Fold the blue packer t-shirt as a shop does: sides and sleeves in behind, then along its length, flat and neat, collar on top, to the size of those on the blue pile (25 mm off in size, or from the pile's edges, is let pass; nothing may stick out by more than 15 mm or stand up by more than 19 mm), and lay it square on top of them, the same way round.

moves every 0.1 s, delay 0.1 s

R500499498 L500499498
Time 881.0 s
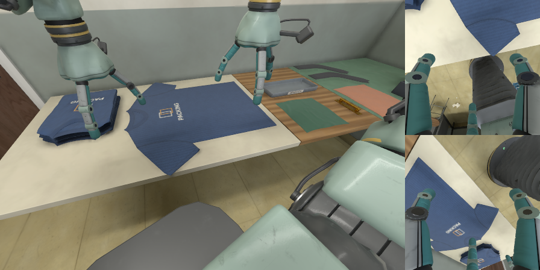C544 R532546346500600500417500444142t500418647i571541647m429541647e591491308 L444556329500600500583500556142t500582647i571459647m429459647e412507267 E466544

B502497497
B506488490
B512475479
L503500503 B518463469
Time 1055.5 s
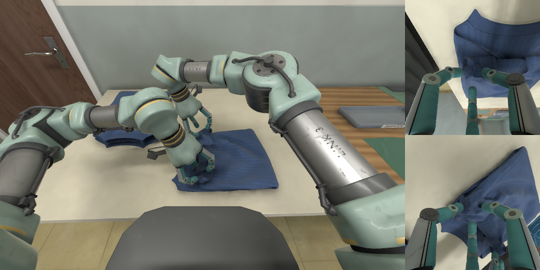C545 R500602360535594500548482414040t500472646i524514647m475514647e537536320 L500602313535594501453517586041t500528646i525486647m475486647e412562315 E500545

R512494498500500519500 L512495500500500519500
R514498499500500520500 L513498500500500520500
R517499499500500520500 L515498500500500520500
R518499499500500520500e553523501 L517499500500500520500
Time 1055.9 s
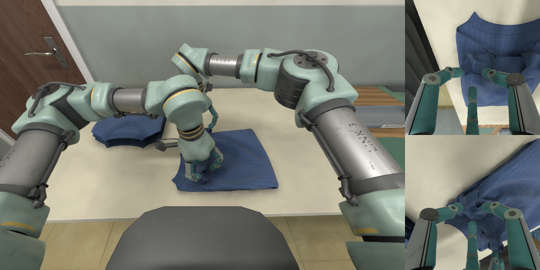C545 R503600359514599500550493414040t500472646i524514647m475514647e555537322 L503600314514599500450507586040t500528646i525486647m475486647e427551321 E500545

R520499499500500520500 L518499501500500520500
R521499499500501519500 L518500501500500519500
R520499499500501518500 L517500500501500518500
R516500498500500514500 L515500500501500514500
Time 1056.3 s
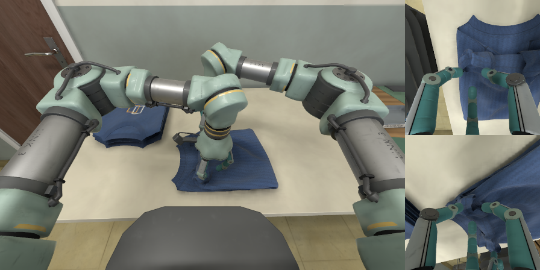C545 R510600360487599500550507414040t500472646i524514647m475514647e579546321 L509600314486599500450493586040t500528646i525486647m475486647e450539322 E500545

R512500498500500510500 L511499500501500511500
R506500499500500506500
L501499499
R499499499
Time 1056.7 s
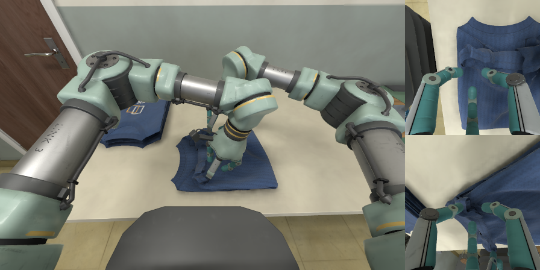C545 R513601360475597500549513414040t500472646i524514647m475514647e585550319 L512600315474597501451486586040t500528646i525486647m475486647e458536321 E500545

hold
hold
hold
hold
R498499499 L498499499
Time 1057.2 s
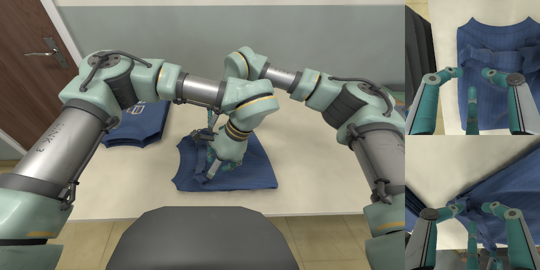C545 R513601360474597500549513414040t500472646i524514647m475514647e586550319 L512601315474597501451486586040t500528646i525486647m475486647e458536321 E500545

R497499499
hold
hold
L499499498
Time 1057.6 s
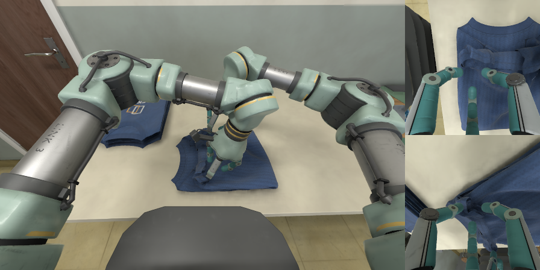C545 R513601360474597500549513414040t500472646i524514647m476514647e585550319 L512601315474597501451486586040t500528646i525486647m475486647e458536321 E500545

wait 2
R499501498 L499501499500500501500
R499504498500499501500 L499504499499500502500
R499507497500499503500 L499508499499500503500
R500510497500500504500 L499511498500500504500
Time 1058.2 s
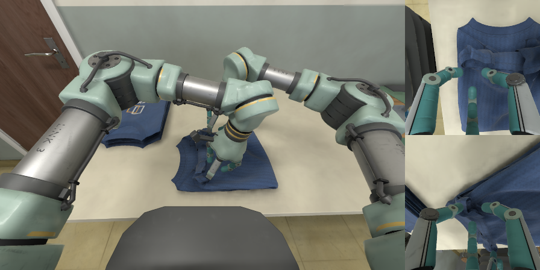C545 R513601359474597500549513414040t500472646i524514647m475514647e585551319 L512601314473596500451486586040t500528646i525486647m475486647e459536321 E500545

R500511497500500505500 L498513498500500505500
R500511497500500505500 L497513498500500505500
R499510497500500505500 L497511499500500505500
R499508497500500505500 L496509499500500505500
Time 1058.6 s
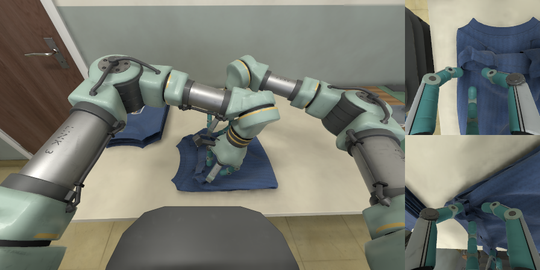C545 R513606359468595500548516414040t500472646i524514647m475514647e589557318 L511607314467594500452484586040t500528646i525486647m475486647e462539321 E500545

R498505498500500504500 L496506498500500504500
R498503499500500504500 L495503498500500503500
R496501499 L494501498
R494500499 L492500498
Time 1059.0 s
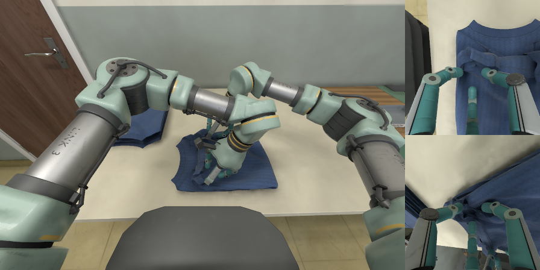C545 R512608358463593500547518414040t500472646i524514647m476514647e590560317 L510609314463593499453482586040t500528646i525486647m475486647e464539321 E500545

R490499499 L491499498
R488499499 L489499498
R486500500 L488499498
R485499500 L487499498
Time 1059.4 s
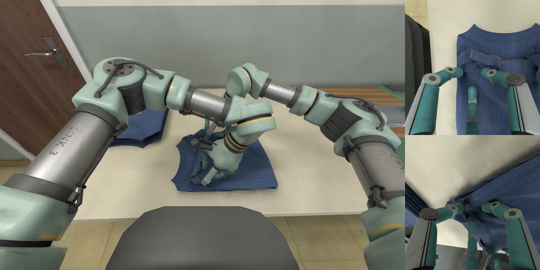C545 R510608358462593499547519414040t500472646i524514647m476514647e589560318 L507609314462593499453481586040t500528646i525486647m475486647e462539321 E500545

R483499500 L486499498
R482499500 L485499498
R481499500 L484499498
R481499500 L484499498
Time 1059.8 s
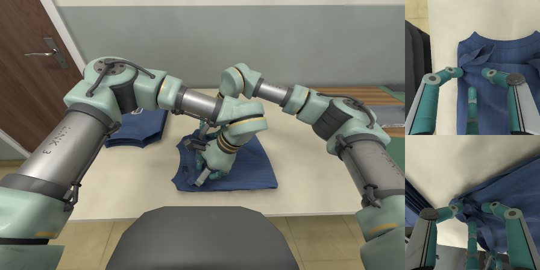C545 R504609359462593499547519414040t500472646i524514647m476514647e584560319 L503609313462593499453481586040t500528646i525486647m475486647e457539322 E500545

R481499500 L484499498
R482499500 L485499498
R483499500 L485499498
R484499499 L486499498
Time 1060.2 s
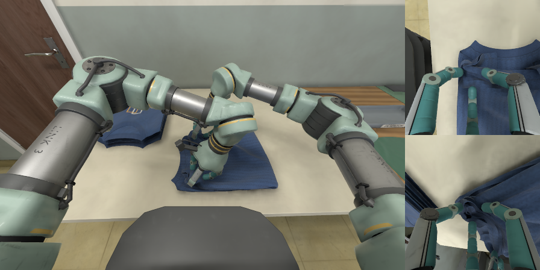C545 R498609359463593499547519414040t500472646i524514647m475514647e578560321 L497609313463593500453481586041t500528646i525486647m475486647e452539322 E500545

R484500499 L486500498
R485500499 L487500498
R486500500 L487500498
R487499500 L487499498
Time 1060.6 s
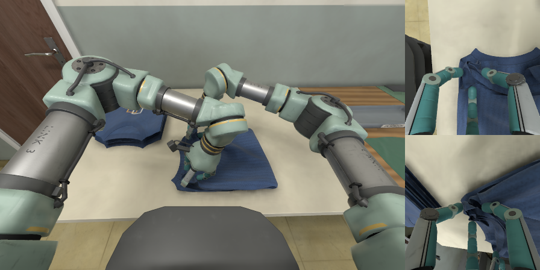C545 R492609359463593500547519414040t500472646i524514647m475514647e573560322 L493610313463593500453481586041t500528646i525486647m475486647e447539322 E500545

R487499500 L487500498
R487499499 L487500498
R487500500 L487500498e486504500
R488500500 L487500498
